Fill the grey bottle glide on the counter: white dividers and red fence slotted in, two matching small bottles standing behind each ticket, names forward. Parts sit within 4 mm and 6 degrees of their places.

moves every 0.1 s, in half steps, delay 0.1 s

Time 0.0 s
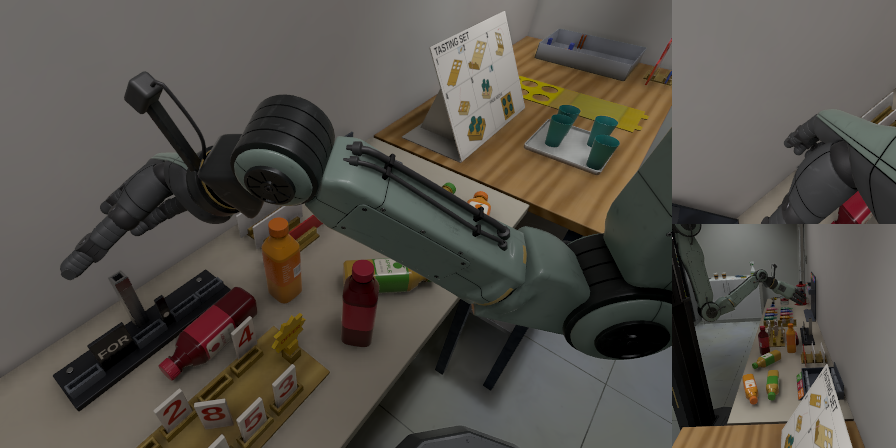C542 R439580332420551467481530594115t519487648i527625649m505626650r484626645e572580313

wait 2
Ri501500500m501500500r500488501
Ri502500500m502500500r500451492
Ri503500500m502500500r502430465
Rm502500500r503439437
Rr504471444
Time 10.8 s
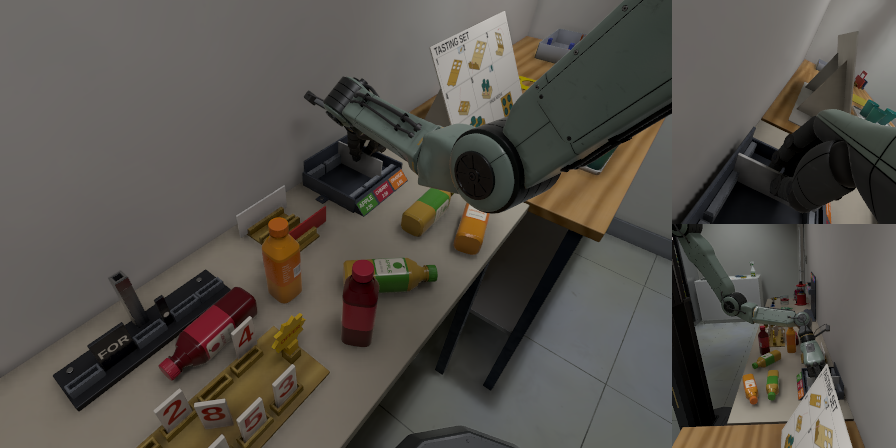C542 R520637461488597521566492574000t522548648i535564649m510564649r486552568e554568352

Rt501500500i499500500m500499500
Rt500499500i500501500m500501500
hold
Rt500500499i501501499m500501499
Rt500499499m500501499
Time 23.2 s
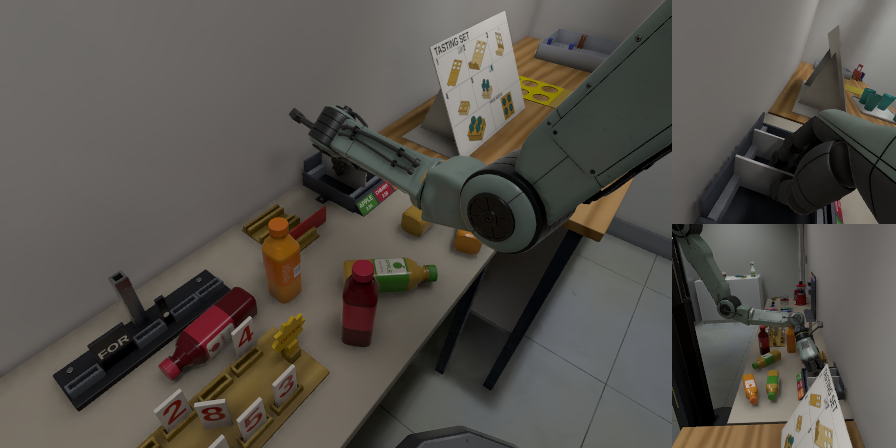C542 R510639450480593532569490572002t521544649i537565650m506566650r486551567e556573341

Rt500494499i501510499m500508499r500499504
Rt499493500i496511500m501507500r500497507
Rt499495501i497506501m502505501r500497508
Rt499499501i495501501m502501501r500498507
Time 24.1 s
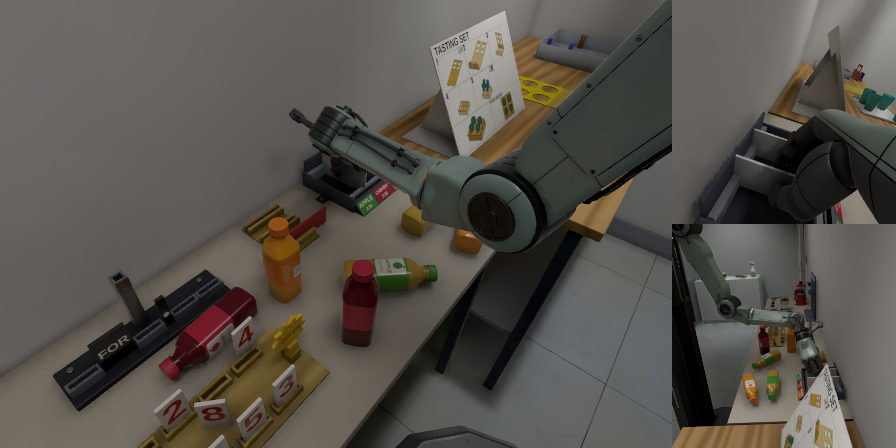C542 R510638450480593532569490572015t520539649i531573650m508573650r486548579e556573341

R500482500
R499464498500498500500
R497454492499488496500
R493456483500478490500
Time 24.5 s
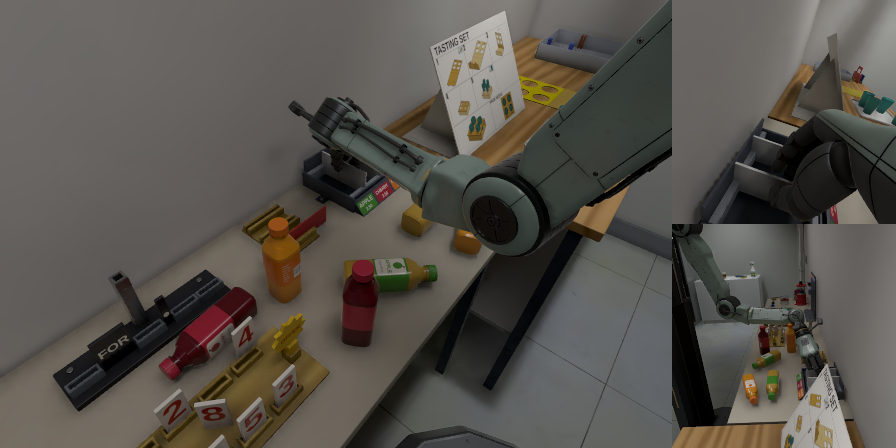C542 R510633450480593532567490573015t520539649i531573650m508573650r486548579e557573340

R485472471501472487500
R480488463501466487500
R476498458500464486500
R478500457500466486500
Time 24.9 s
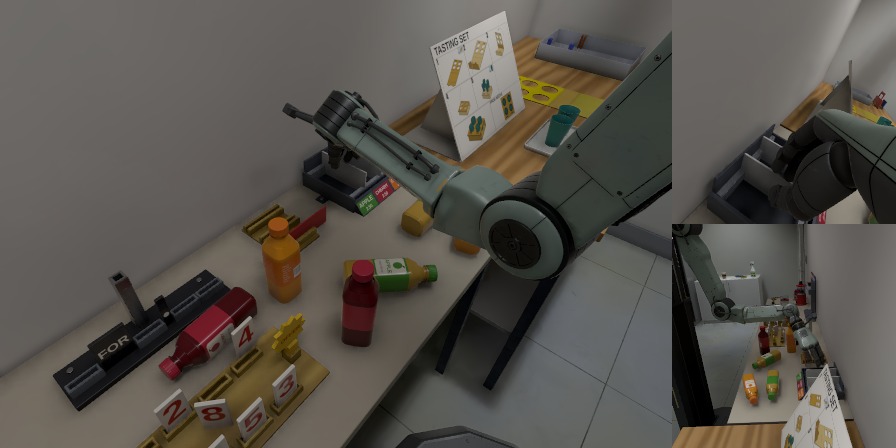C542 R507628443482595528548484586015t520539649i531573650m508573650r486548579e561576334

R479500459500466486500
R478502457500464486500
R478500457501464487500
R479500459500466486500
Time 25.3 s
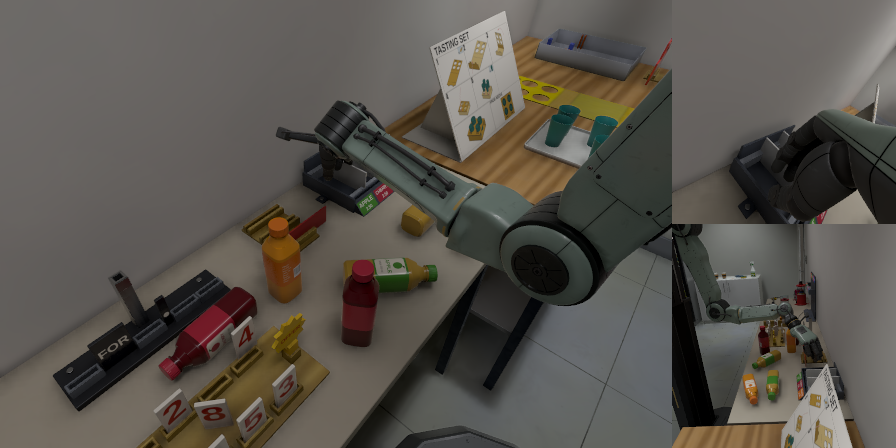C542 R502628433487596524521479596015t520539649i531573650m508573650r486548579e565578327

R478500457500466486500
R476500458498464487500
R478500457498464487500
R478500457500466486500
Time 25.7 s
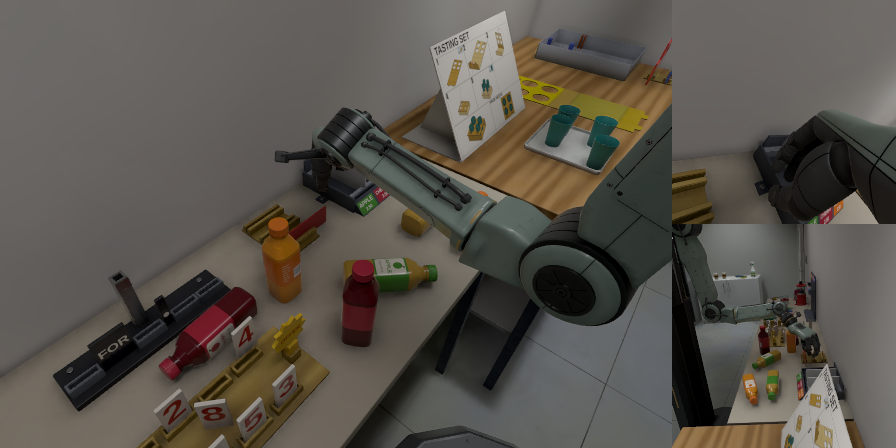C542 R497628423492598520493479597015t520539649i531573650m508573650r486548579e569579322

R478502457500466486500
R478502457498464487500
R478502457498464487500
R478502457500466486500
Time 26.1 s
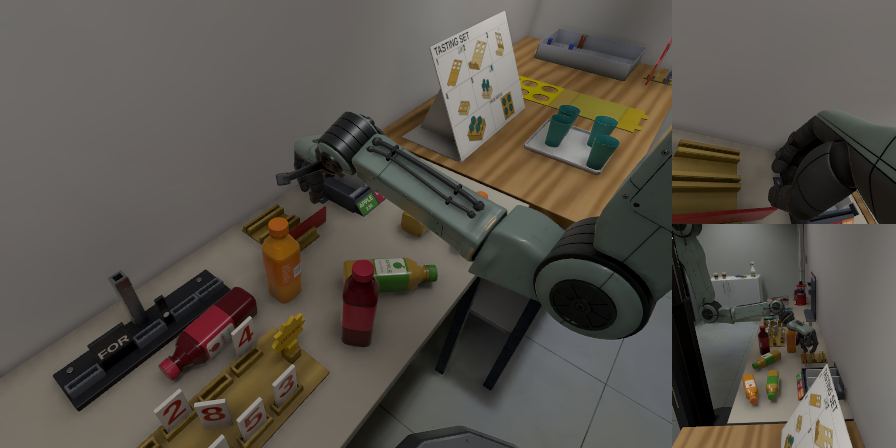C542 R492628414498598519465481592015t520539649i531573650m508573650r486548579e572580319

R478502457500466486500
R478502457498464487500
R478502457498464487500
R480506460498466487500
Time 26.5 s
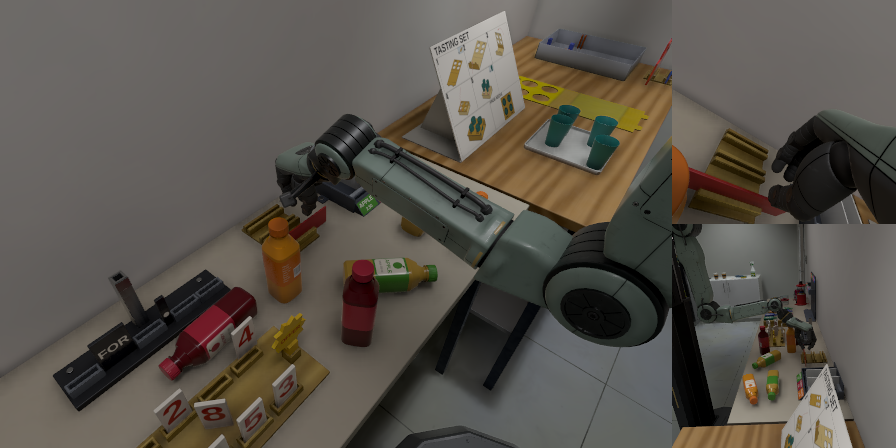C542 R488629404504598520440487579015t520539649i531573650m508573650r486548579e574580317

R486514468499472488500
R489520481500478493500
R494514492499488496500
hold
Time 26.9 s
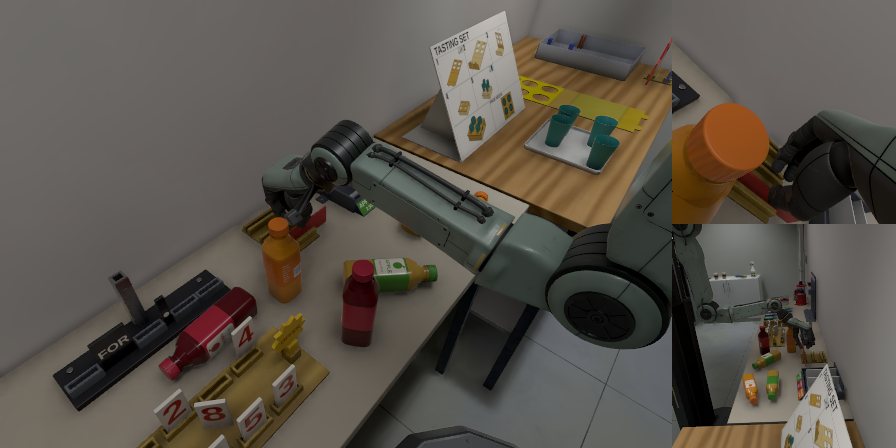C542 R485632398508598521425492565015t520539649i531573650m508573650r486548579e574580316

R500500500
hold
R502504499
R502518499
R500532500
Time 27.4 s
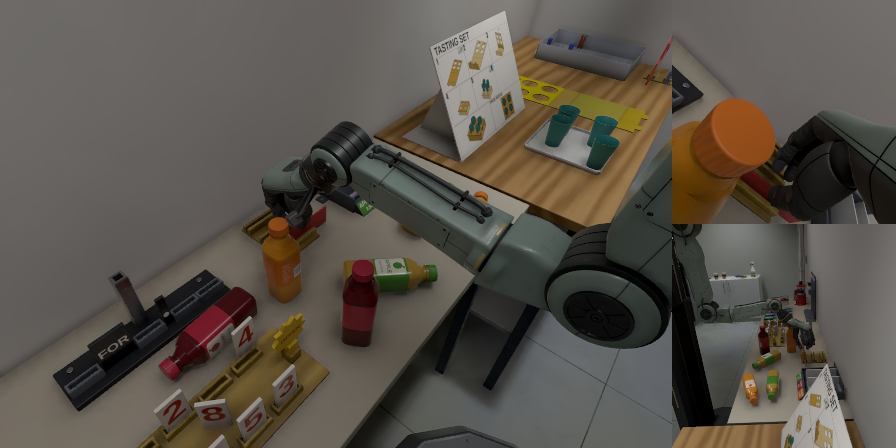C542 R485633398508598521425492565015t520539649i531573650m508573650r486548579e574580316

R498534501
R500528500
R500516500
hold
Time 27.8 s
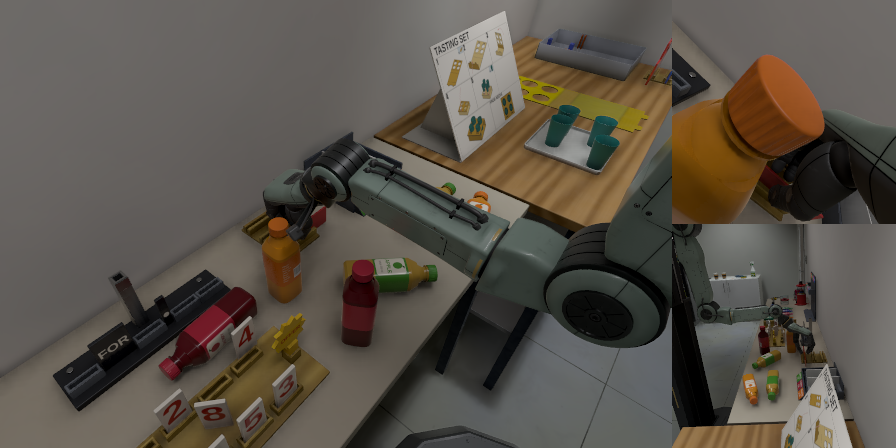C542 R485640398508598520425493565015t520539649i531573650m508573650r486548579e574580317

hold
hold
Rt500503500i500495500m500496500
Rt500504500i500494500m500495500
Rt500504500i500494500m500495500
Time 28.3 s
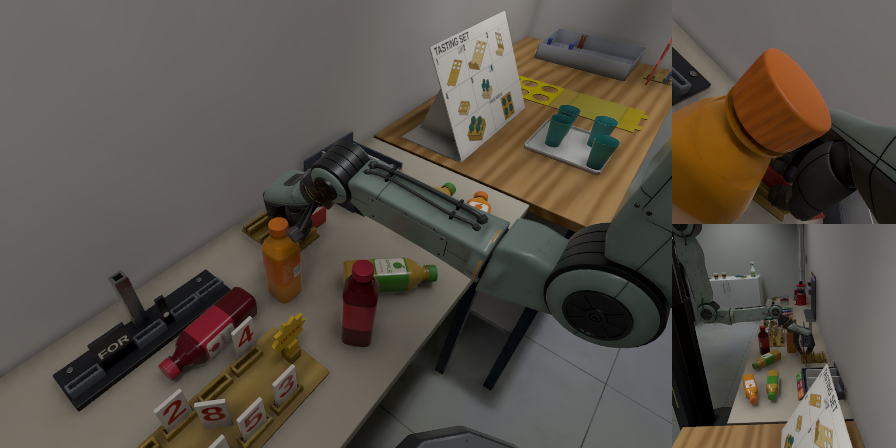C542 R485640398508598521425492565012t520540649i531571650m508571650r486548579e574580317

Rt500504500i500493499m500494499
Rt500504500i500494499m500495499
Rt500504500i500495500m500495500
Rt500503499i499499500m500499500
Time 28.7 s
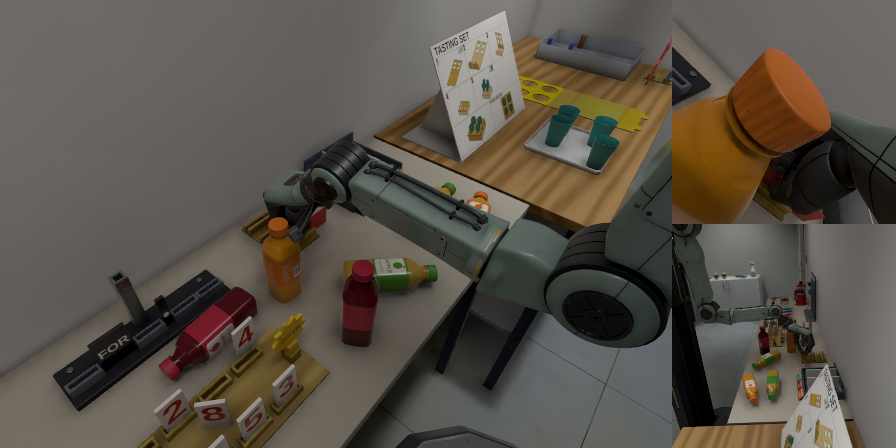C542 R485640398508598521425492565001t520544649i531564650m508565650r486548579e574580317

Rt501510496i498496498m500497498r500501498
Rt502517494i498493496m499494496r500500496
Rt502518493i498491496m499493495
R500494500t502517494m499492496r500500497
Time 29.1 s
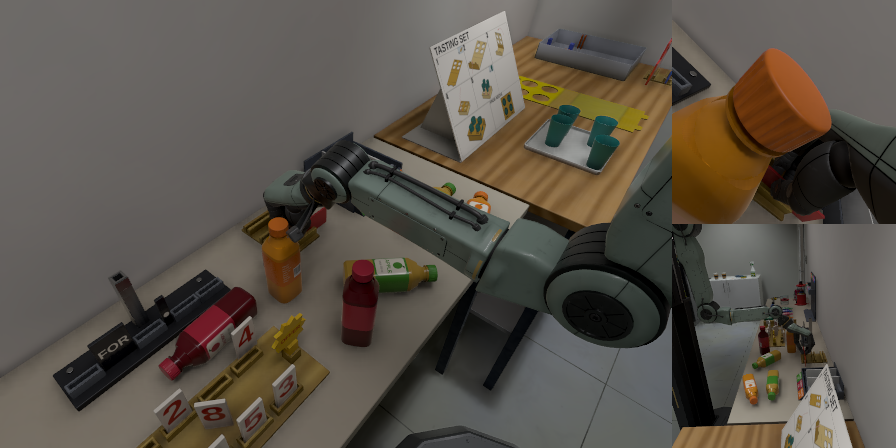C542 R485640398508598521425492565000t520546648i531564650m508565649r486549577e574580317

R500482500r500500497
R504468502r500500497
R509456506r500501497
R523452520499500498500r500501497
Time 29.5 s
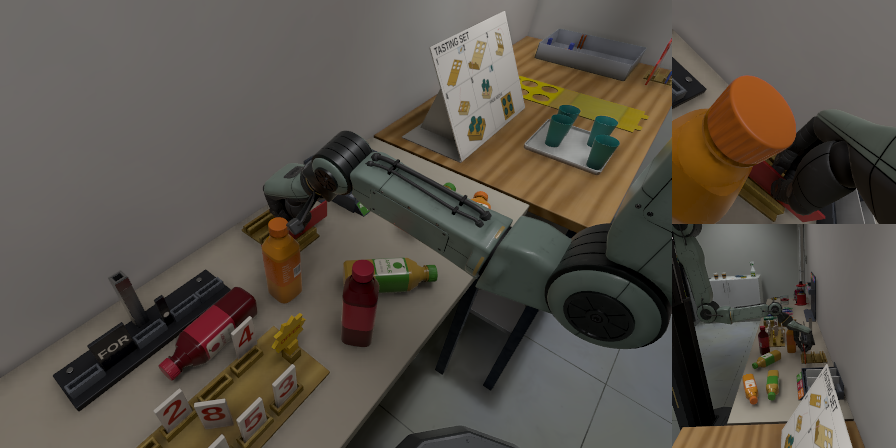C542 R486635398508598521425492565000t520546648i531564650m507565649r486548573e574580316

R546458539
R562466552r500501497
R570470557499500498500
R570472561
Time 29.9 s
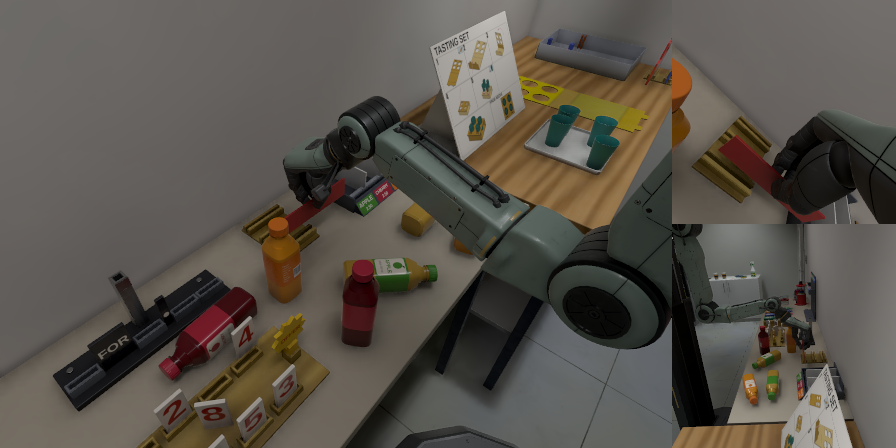C542 R496626407508598520424493565000t520546648i531564650m507564649r486550570e575580316

R570478564501502497500r500501498
R569488567
R569498569
R569506569
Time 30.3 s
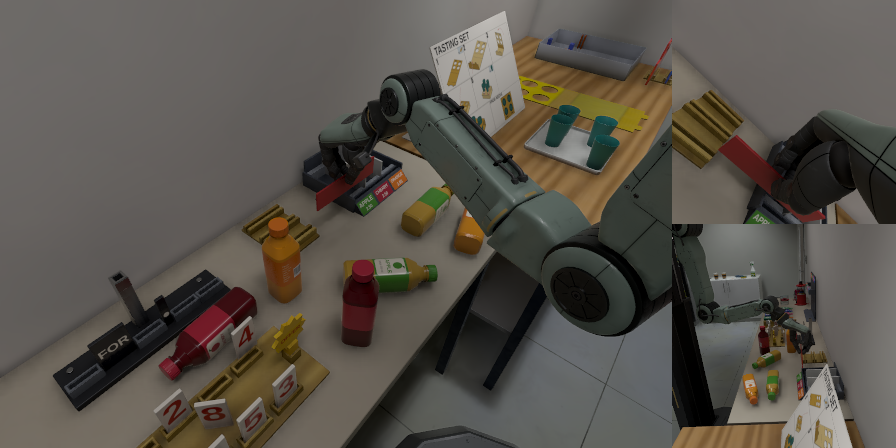C542 R512622421509598520425494566000t520546648i531564650m507564649r486551567e575580319

R566512569500500500500
R558514564501500502500
R549518558
R538518545
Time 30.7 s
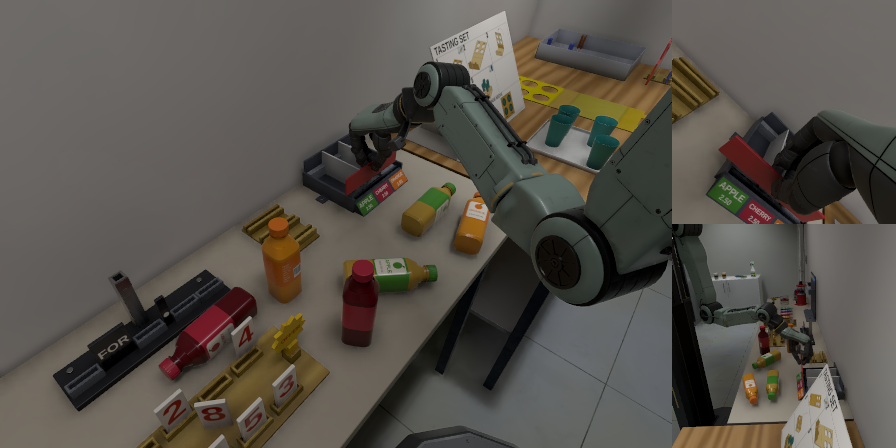C542 R527626438508598519425493565000t520546648i531564650m507564649r486551567e574579329

R523518530503500501500
R511514517
hold
R500500500
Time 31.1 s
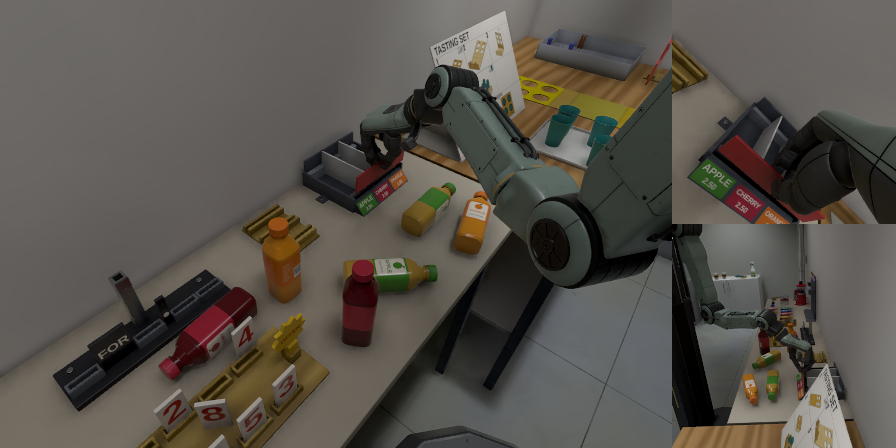C542 R530628442507598520425492565000t520546648i531564650m507564649r486551567e574578331

hold
hold
R493506504502498499500
R486512507503496501500
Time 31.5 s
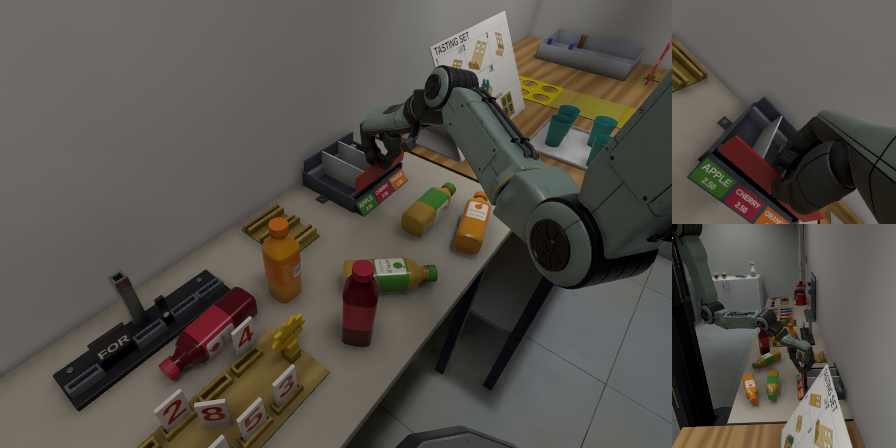C542 R530629442508598521425492565000t520546648i531564650m507564649r486551567e574578331

R489512505
R497510502
R500514500
R500518500
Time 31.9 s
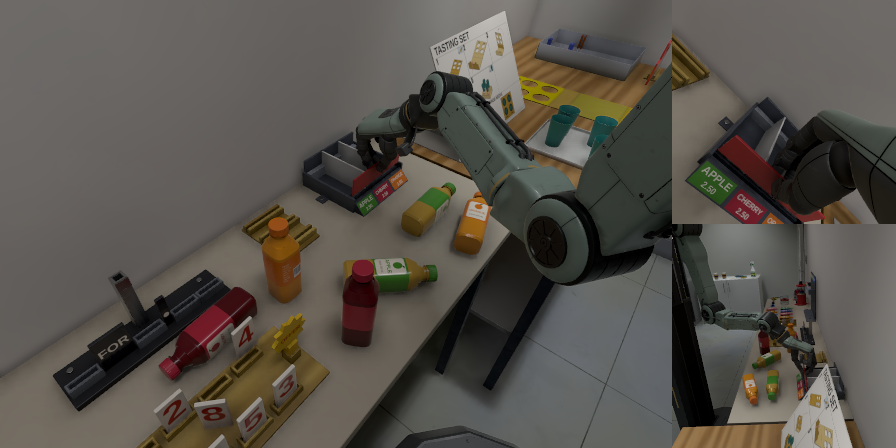C542 R528632443507597522423491564000t520546648i531564650m507564649r486551567e574578332

R500520500
R501524497
R501518497
hold
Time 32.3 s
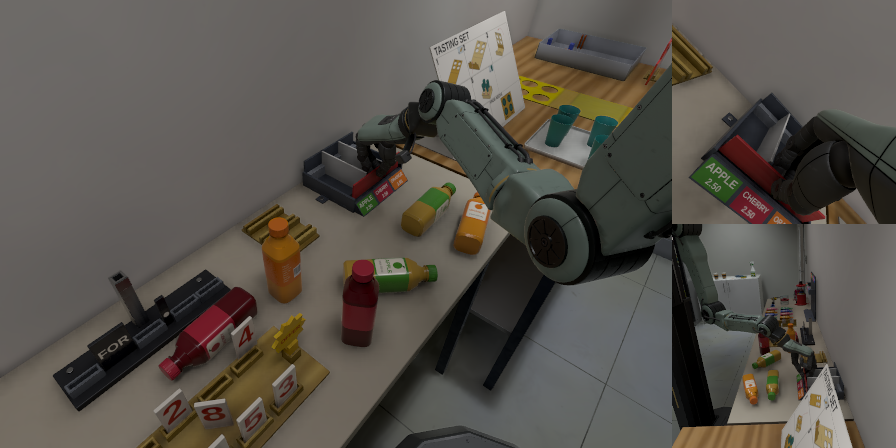C542 R528635443507597522424491564000t519546648i531564650m507564649r486551567e574578333

hold
hold
R499514498t502520492i497488495m500490495
R499526498t504532485i496482492m499485492r500500501
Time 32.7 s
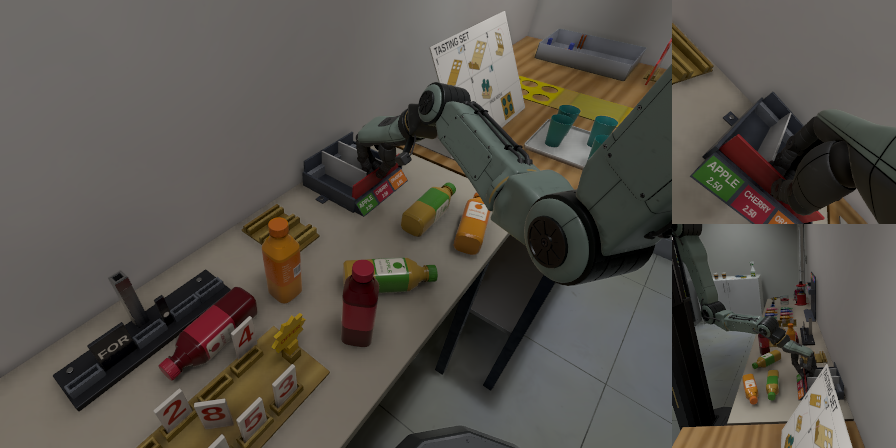C542 R528636444507597522424491564000t519546648i531564650m507564649r486551567e574578332

R499530498t505536483i496480491m499483491
R501528497t505536482m499483490r500501500
R502520499t506536482
R503512501i502480490
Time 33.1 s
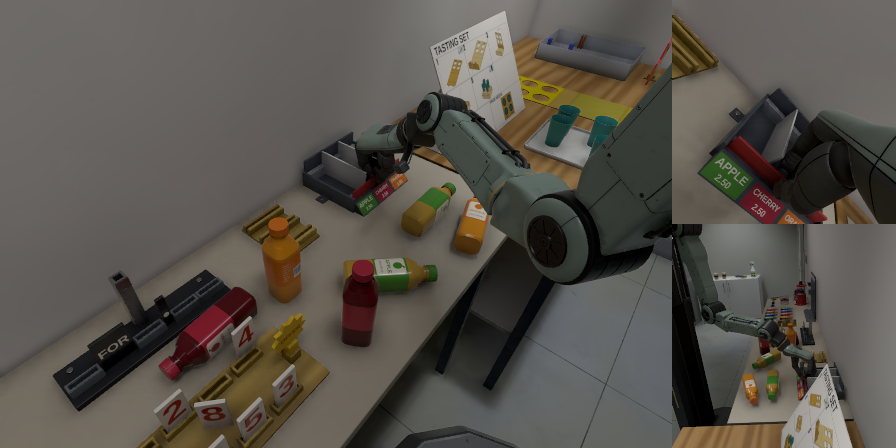C542 R528640443507597522423491564000t516547647i523563649m503564648r486552568e573578333

Ri503479490
hold
R502512499499500498500i496481491
Rt504528488i496486494m504487493
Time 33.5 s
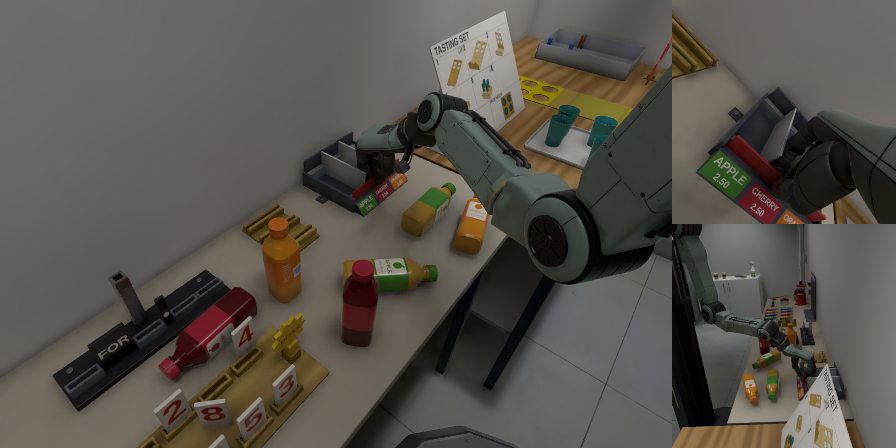C542 R528640443507597522423491564000t518547648i531563649m502564648r486552567e573578333

Rt502510497i501495498m502495498
Rt501499500i507499500m499500500
Rt500499500i503500500m498500500
R501514497t499500500i501501500m499501500
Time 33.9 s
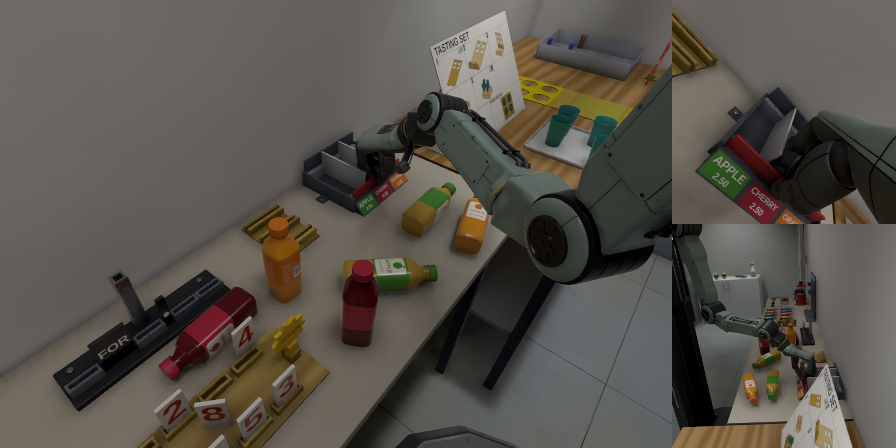C542 R528640444507597523423491564001t518544648i530563649m502565649r486552567e573578333

Rt500500499i501502500
Rt500499499i501506500m501505500r500499502
Rt501496499i501511500m501507500r500498505
Rt501495501i501513501m503507501r500497508
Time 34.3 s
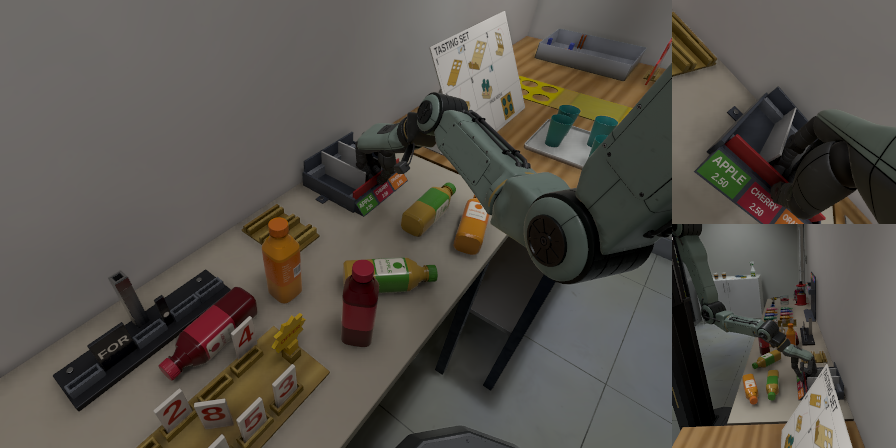C542 R528640444507597523424490564004t518543648i530564648m502567649r486551568e573578333

R499510496t501496501i501514502r500498508
Rt500499501i501514503m504502501r500499506
Ri501512503r500500504
Rt500501500i501510503m503500500
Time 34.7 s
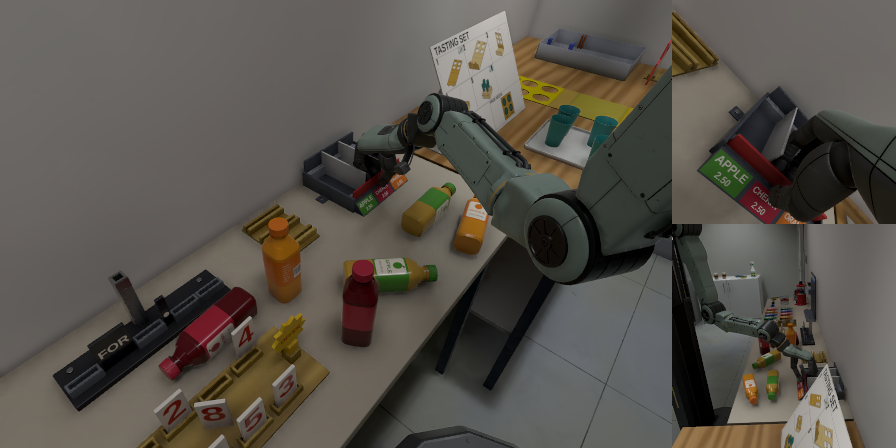C542 R528640443507597523423491564016t519539648i530574648m506573650r486549577e573578333

Rr500500502
Ri500500501m501501500
R501498497i500498500
R499474498i500496500
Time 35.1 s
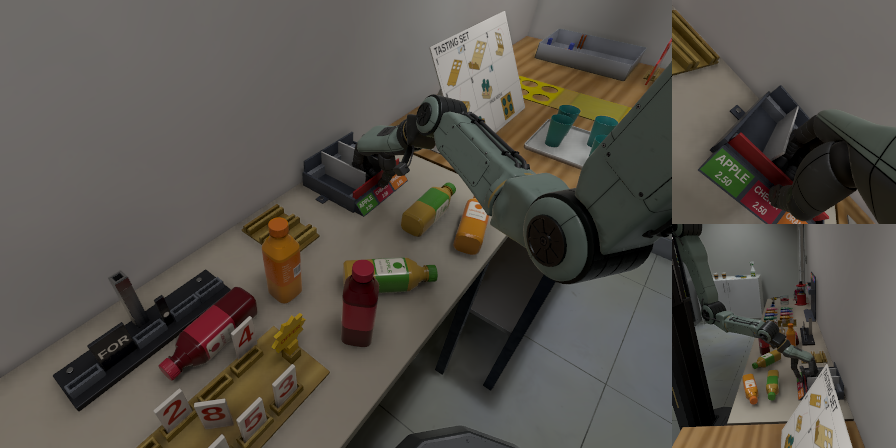C542 R528641443507597522423491564018t519539648i531581651m508573649r486549580e573578333

R497448499i500495500
R500436500i500495499
R502442499i500495499
R501464502
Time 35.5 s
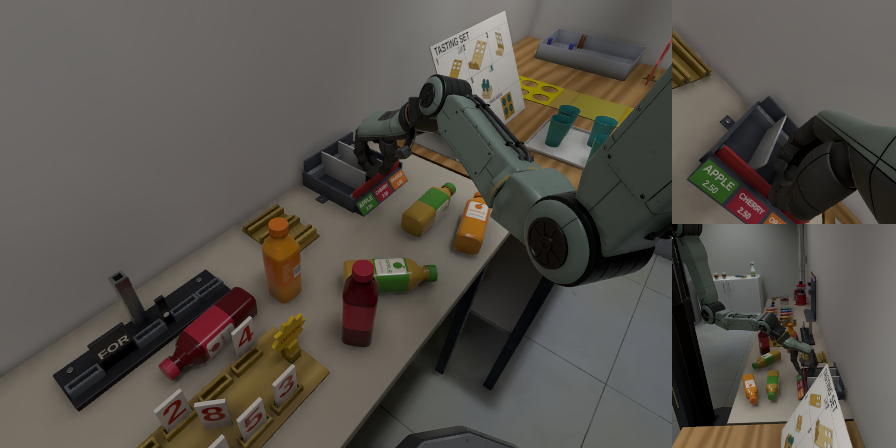C542 R528629443507597522423491564016t519539648i531575650m508573650r486549580e574578332

R499488503
hold
hold
hold
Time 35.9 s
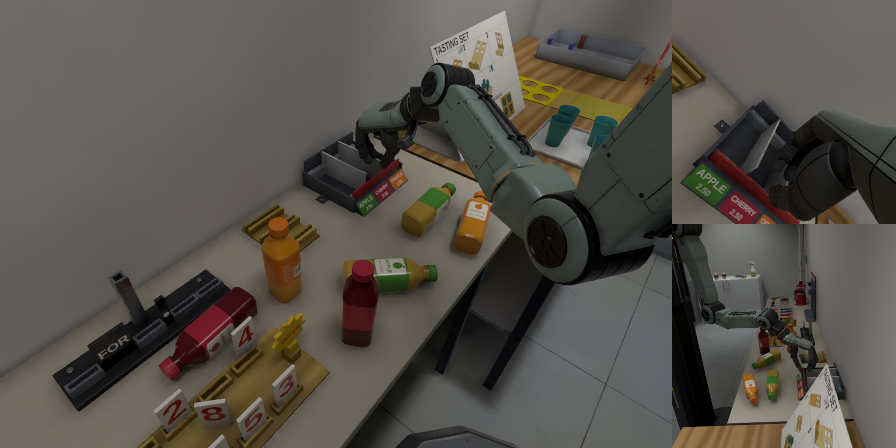C542 R528627443507597522423491564015t519539648i531573650m508573650r486549580e573578332

Rt500494501i499508502m499496497
Rt500479503i498525504m498484483
Rt500462502i493540501m499479462
Rt501458499i494541497m500486452
Rt500467496i491528495m501495463
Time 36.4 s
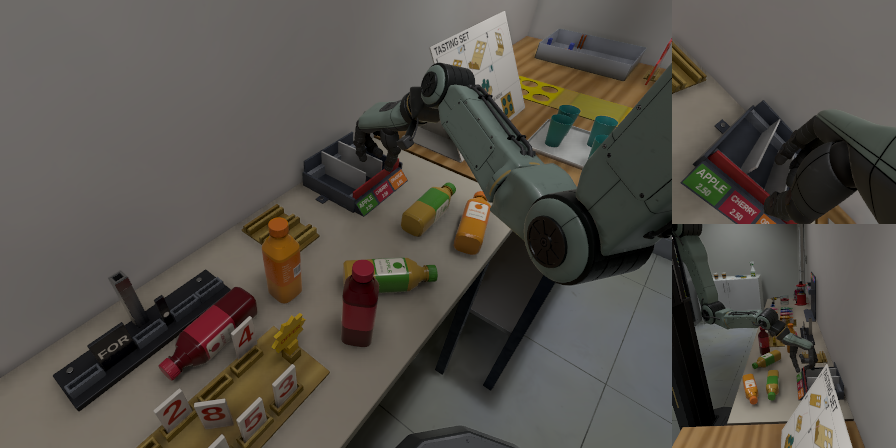C542 R528627443507597522423491564048t519512652i527605653m507554621r486549580e573578332

Rt500482496m501499481
Rm501499493
Rm500500495
Rm500501496
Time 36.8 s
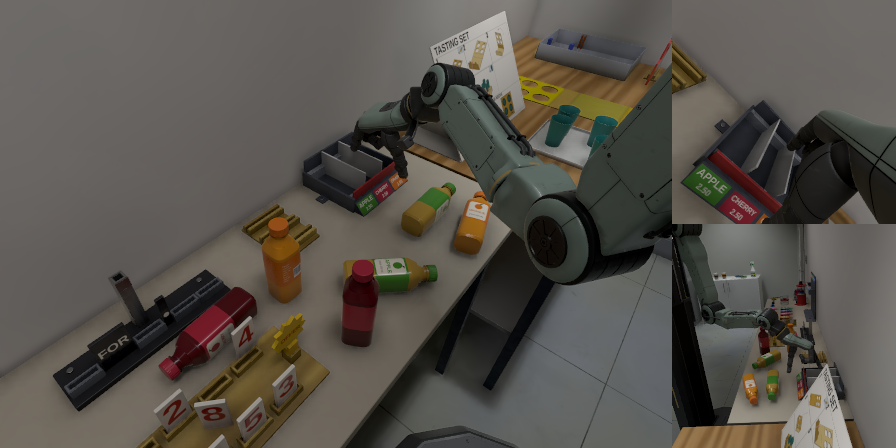C542 R528627443507597522423491564080t519488648i520623649m508552594r486549580e574578332

hold
hold
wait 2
R512492497493500504500t501504501i500499500
R529484493487500506500t500509502i499495501
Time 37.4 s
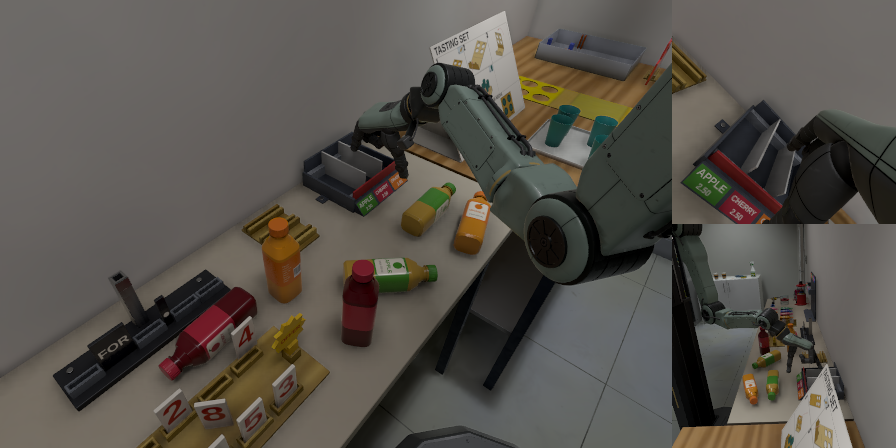C542 R528627443507597521423492564081t519487647i520623649m508553590r486549580e574578333

R552482494481500511500t500512501i499493500
R573488494476498514500t500513500i500493499
R588498498473498514500t500511500i500494499
R596508503471498515500t500510500i500493500
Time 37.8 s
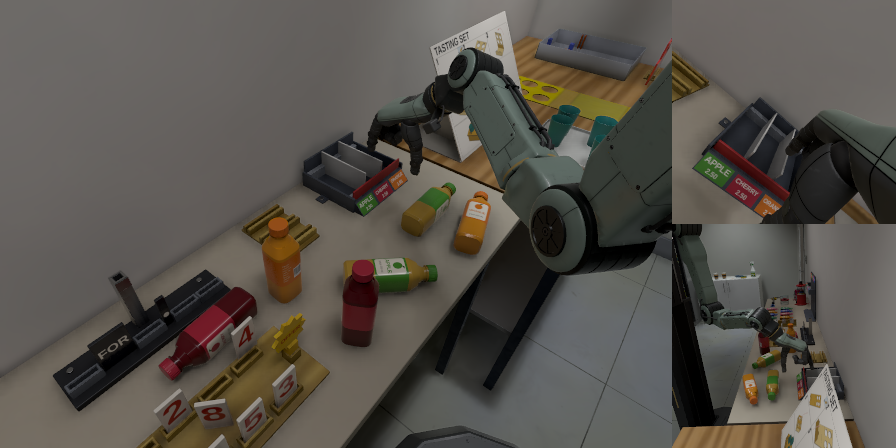C542 R541625441498600507423494564061t520501649i519612650m508553590r486549580e577577338

R600516505470500516500t500510500i500492500
R599518503471500515500t500511500i500490500
R590518502474498515500t500511500i500490500
R578518500477498513500t500510500i500490500
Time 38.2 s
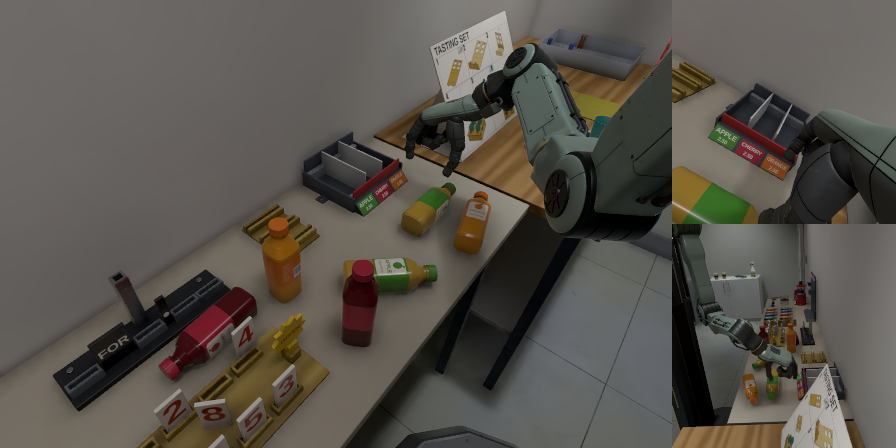C542 R559627441488598488423498564047t520512649i519603650m508553590r486549580e583574347

R552522501482500510500t500509500i500489500
R526524499490500507500t500508500i500489500
R511516498t500501500i500496500m500500499r500500499
Rt500498500i500499500m500500501r500499500
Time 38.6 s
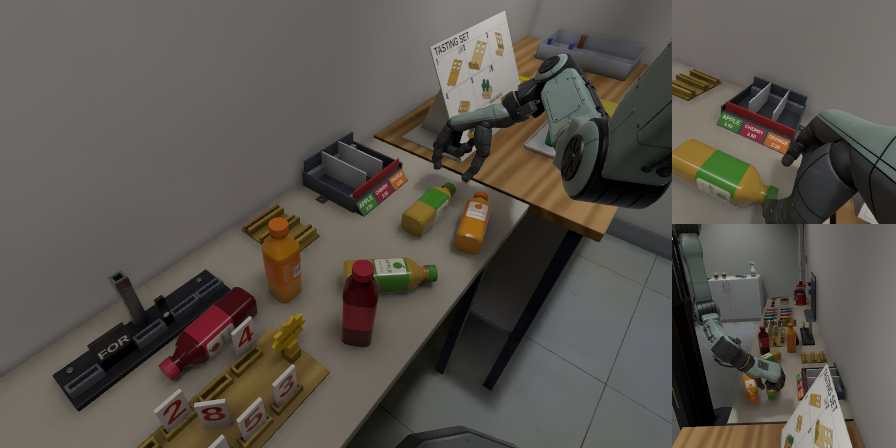C542 R571632440479594475423500564027t519524649i520589650m508552589r486549580e590570356

Rt500500499i500498500m500500501
Rt500501500m500500501
Rt500506499i500493499m500500498r500500498
R498504501t500502501i500499500m500500499r500501500
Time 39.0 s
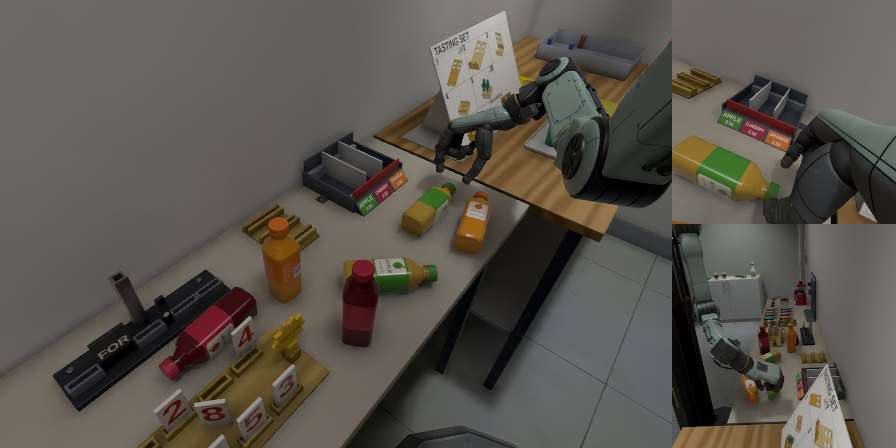C542 R571633440479595475423500564027t520524648i520587650m508552590r486548580e590570356

R497514499t500502500i500497499
R496528498i500502500m500500501r500500501
R496538498499500498500
R496540498
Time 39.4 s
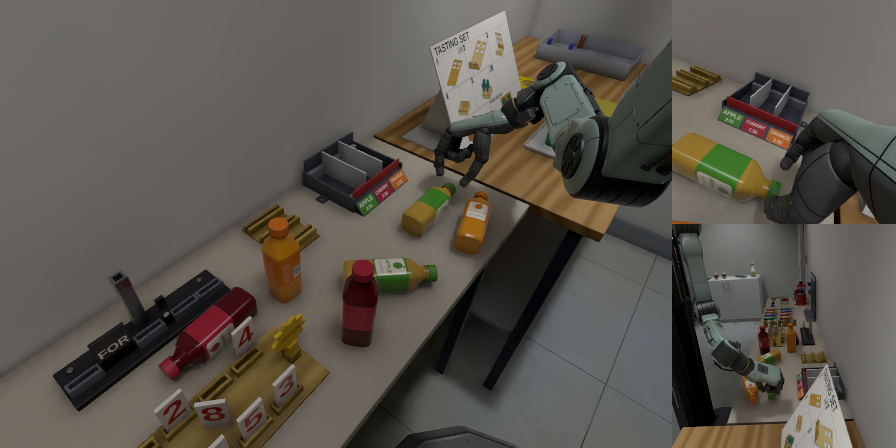C542 R571636440479595475423500564023t520526649i520585650m508552589r486549580e590569356

R498534497t500499500
R498524497
R499510498
hold
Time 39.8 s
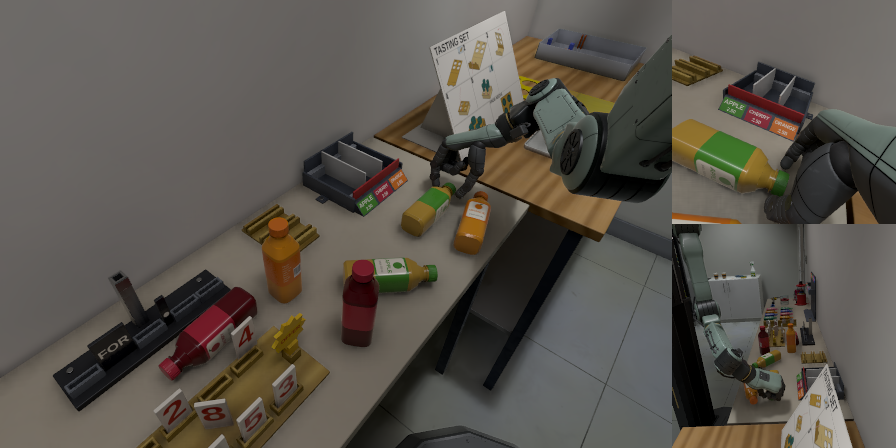C542 R570643439480594474423501564024t520526648i520586650m508552589r486548580e590569357

R500500500
hold
Rt500501500i500499500
Rt500505500i500496500
Rt500508500i500492500
Rt500511500i501490500
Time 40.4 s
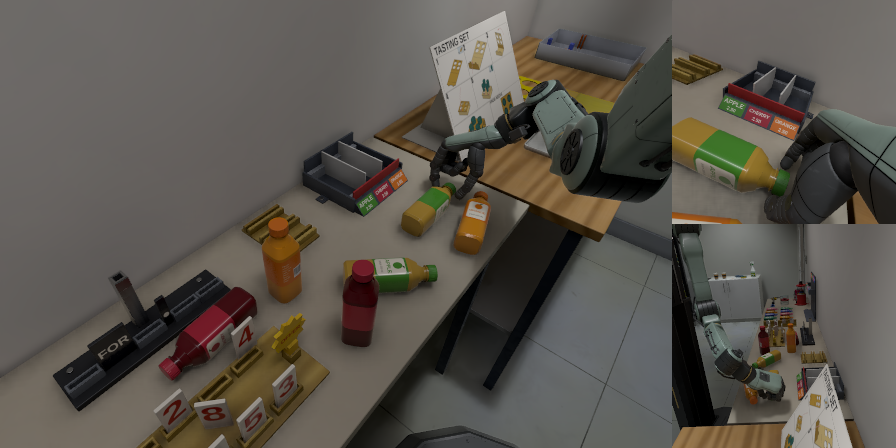C542 R570643439480595475423501564022t520527648i520585650m508552589r486548580e590569357

Rt500501500i500499500
Rt500502499i500498499m500500499r500500498
Rt501506498i501493498m500500496r500500496
Rt501509497i501490497
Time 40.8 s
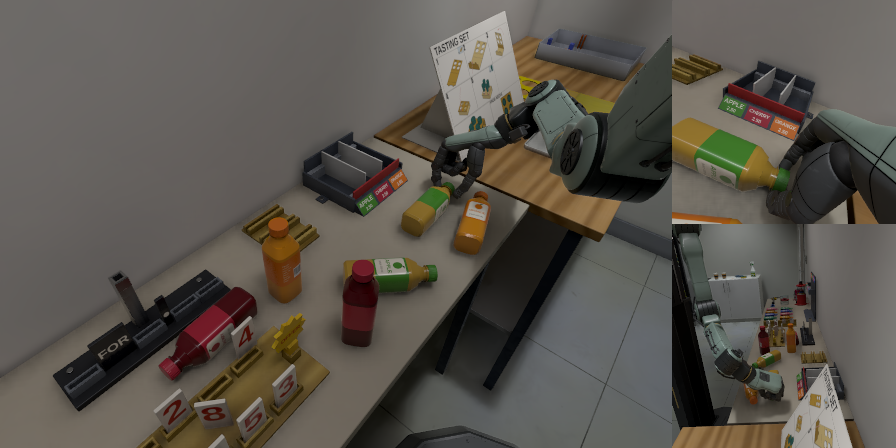C542 R570643439480595475423501564014t520533648i520580650m508552588r486548578e590569357

R500498500m500500496r500500496
R500486500t501511498i502489498m500500496r500500497
R499472498m500500496r500500497
R498454497502498499500m500500496r500501497
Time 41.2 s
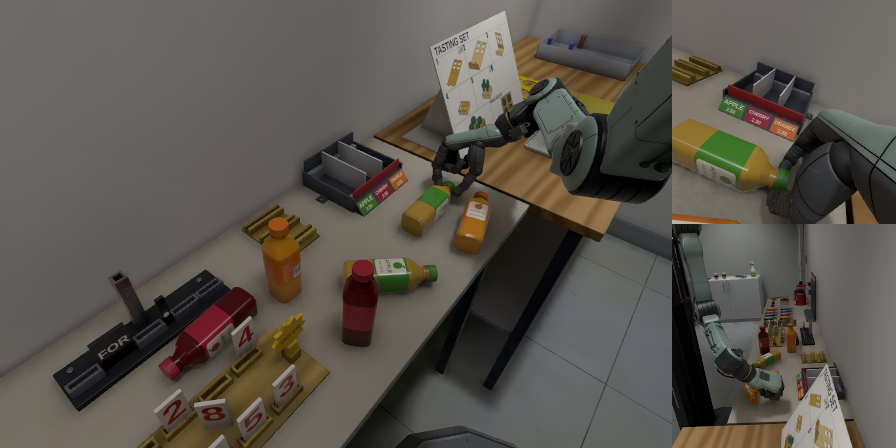C542 R570642439480595475423501564013t520534648i521579650m508552583r486548574e590569357

R497436495503498498500i501489497m500500496r500501497
R493422490507500496500
R488420486510500493500m500500496r500501497
R487434485512500489500t500509498i501492498m500501497r500501497
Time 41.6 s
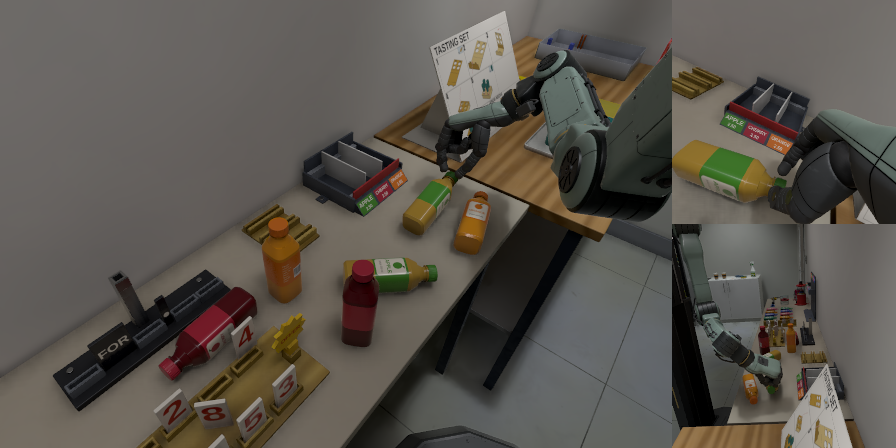C542 R569625438484597480423500563000t521543646i522569647m508552578r486550570e587573349

R487458485512500489500
R492482491507500493500t499491502i499509503m500500509r500499507
R496496498t499493503i499507503m500499513r500498512
Rt499496502i499505502r500499510
